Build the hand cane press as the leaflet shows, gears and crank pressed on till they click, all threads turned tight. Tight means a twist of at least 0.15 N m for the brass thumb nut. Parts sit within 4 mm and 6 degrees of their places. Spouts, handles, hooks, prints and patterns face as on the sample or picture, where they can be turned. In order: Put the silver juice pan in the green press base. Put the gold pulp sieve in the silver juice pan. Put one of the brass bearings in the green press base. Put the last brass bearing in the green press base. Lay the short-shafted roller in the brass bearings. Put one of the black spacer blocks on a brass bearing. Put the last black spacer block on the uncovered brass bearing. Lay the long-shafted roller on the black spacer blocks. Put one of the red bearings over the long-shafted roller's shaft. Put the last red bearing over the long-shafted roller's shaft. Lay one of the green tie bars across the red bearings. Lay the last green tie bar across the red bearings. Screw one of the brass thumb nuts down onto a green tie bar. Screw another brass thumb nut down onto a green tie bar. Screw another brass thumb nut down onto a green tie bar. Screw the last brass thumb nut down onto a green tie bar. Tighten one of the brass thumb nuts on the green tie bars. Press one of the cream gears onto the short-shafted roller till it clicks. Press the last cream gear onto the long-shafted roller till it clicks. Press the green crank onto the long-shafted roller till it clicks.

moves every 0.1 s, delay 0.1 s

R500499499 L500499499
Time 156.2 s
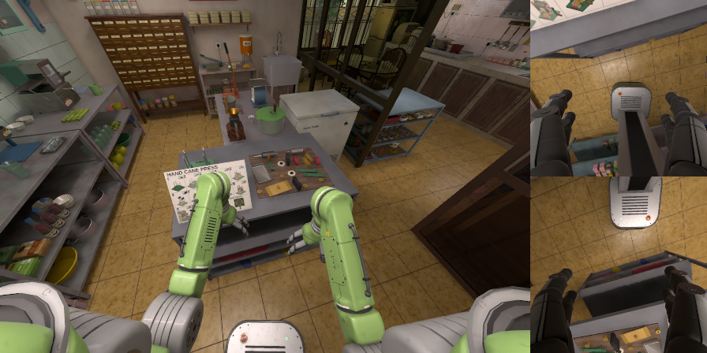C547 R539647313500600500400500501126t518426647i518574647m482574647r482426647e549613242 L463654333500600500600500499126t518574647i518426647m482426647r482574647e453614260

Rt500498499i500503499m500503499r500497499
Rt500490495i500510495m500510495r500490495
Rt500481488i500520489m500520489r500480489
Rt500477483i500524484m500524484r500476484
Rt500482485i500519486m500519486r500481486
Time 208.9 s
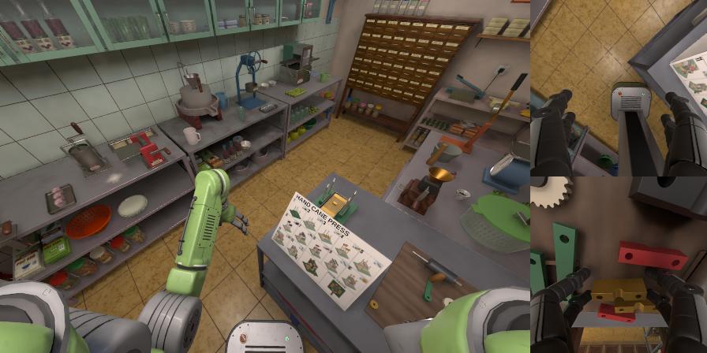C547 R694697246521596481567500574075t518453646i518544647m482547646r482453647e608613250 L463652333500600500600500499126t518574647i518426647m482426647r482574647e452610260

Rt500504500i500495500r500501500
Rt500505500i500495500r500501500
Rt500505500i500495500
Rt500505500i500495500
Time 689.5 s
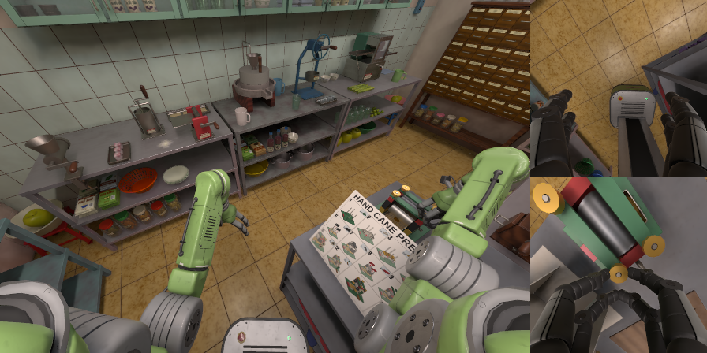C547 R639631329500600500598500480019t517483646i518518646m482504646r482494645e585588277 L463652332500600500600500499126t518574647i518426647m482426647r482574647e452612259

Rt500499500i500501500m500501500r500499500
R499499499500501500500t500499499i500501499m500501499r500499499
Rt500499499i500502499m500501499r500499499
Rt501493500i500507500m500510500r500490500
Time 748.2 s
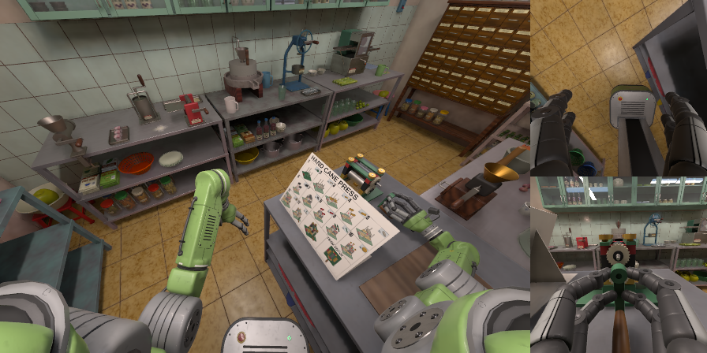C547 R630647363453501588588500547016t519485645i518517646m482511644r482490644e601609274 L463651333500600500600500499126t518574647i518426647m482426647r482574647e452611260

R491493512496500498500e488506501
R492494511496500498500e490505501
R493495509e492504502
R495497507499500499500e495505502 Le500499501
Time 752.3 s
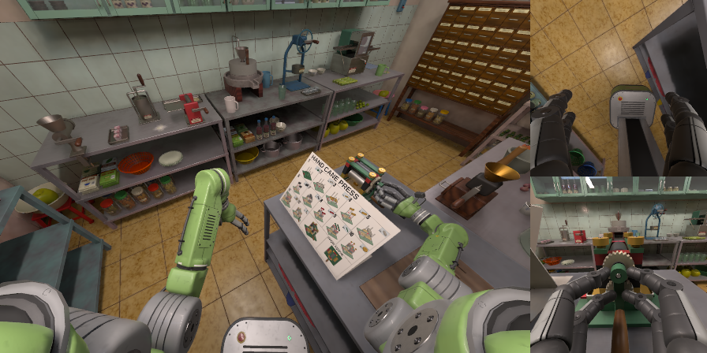C547 R624644375454509588588500547021t519482646i518519646m482512644r482489645e594612276 L463651332500600500600500499126t518574647i518426647m482426647r482574647e452610259

Rt500492500i500507500m500511501r500488501
Rt500492501m500511501r500488501
Ri500506501m500509502r500490502
Rt499498501m500505501r500494501
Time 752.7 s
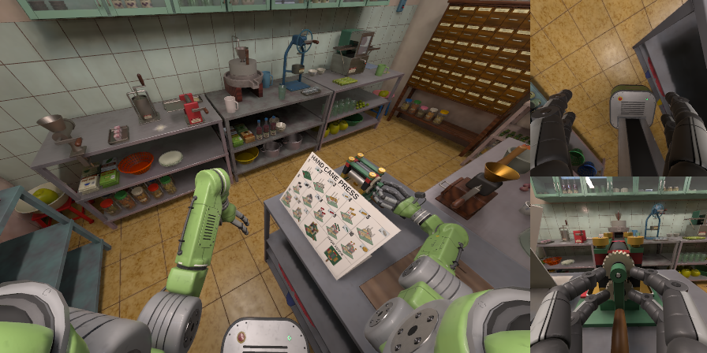C547 R624644375453509588588500547033t519475646i518524646m482521645r482479645e594612276 L463651333500600500600500499126t518574647i518426647m482426647r482574647e452610259

R500499498m500503501
R501499496
R502499493
R504499489m500501500
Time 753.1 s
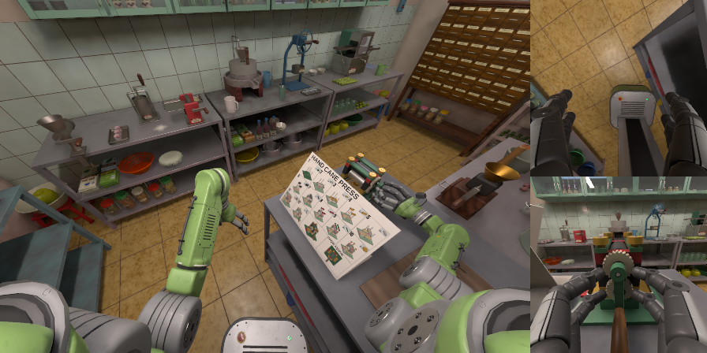C547 R625645374453509588588500547037t518473646i518527647m482526647r482473647e595612276 L463651333500600500600500499126t518574647i518426647m482426647r482574647e452610259

R507498484
R510498478
R513496473
R515491469
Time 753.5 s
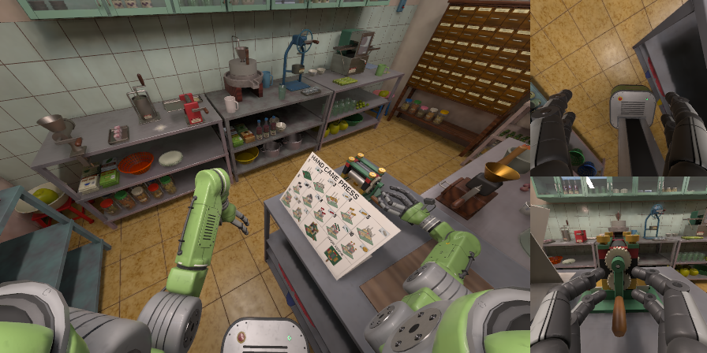C547 R629644366454509588589500546037t518473646i518527647m482527647r482473647e596613273 L463651333500600500600500499126t518574647i518426647m482426647r482574647e452610259

R514483470
R511475474
R508472480
R507475484
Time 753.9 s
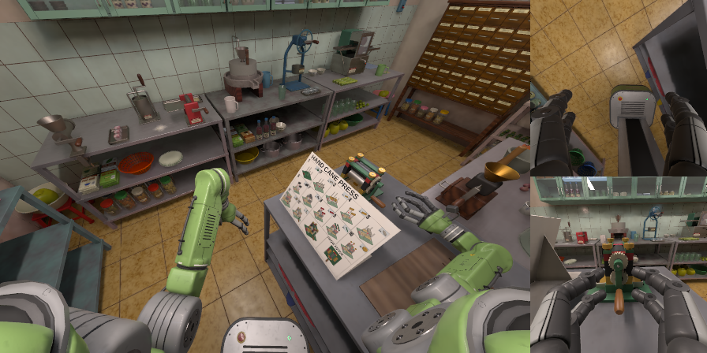C547 R634638356454509588589500546037t518473646i518527647m482527647r482473647e596611267 L463651333500600500600500499126t518574647i518426647m482426647r482574647e452610260

R505482489
R502488493
R501493496
R500496498
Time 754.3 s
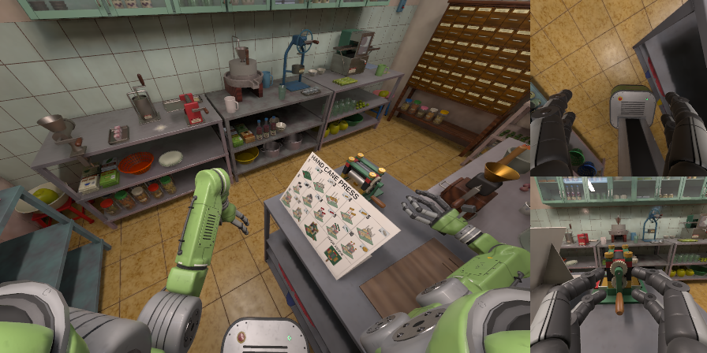C547 R637630351454509588589500547037t518473646i518527647m482527647r482473647e597609265 L463651333500600500600500499126t518574647i518426647m482426647r482574647e452610260

hold
hold
hold
hold
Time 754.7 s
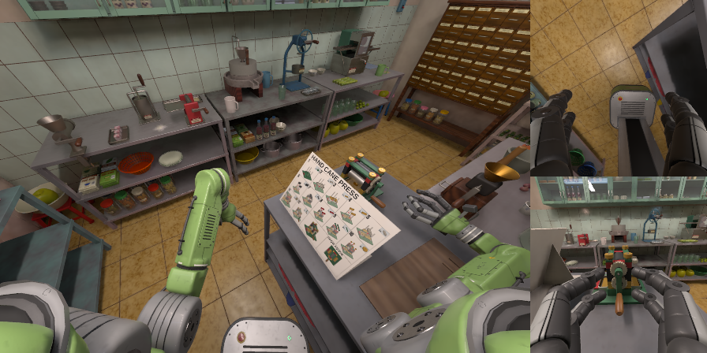C547 R637629351453509588588500547037t518473646i518527647m482527647r482473647e597609265 L463651333500600500600500499126t518574647i518426647m482426647r482574647e452610260

hold
hold
hold
hold
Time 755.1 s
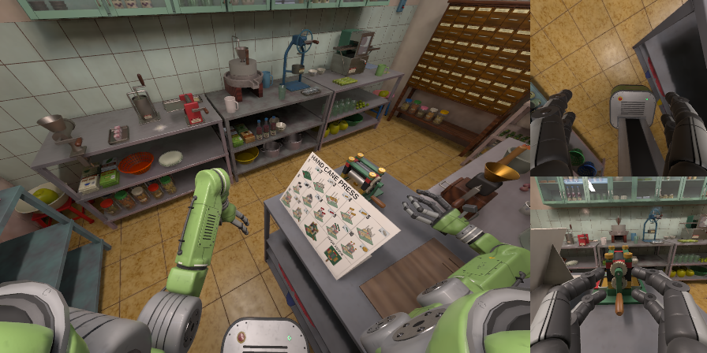C547 R637629351453509588588500547037t518473646i518527647m482527647r482473647e597609265 L463651333500600500600500499126t518574647i518426647m482426647r482574647e452610260

done
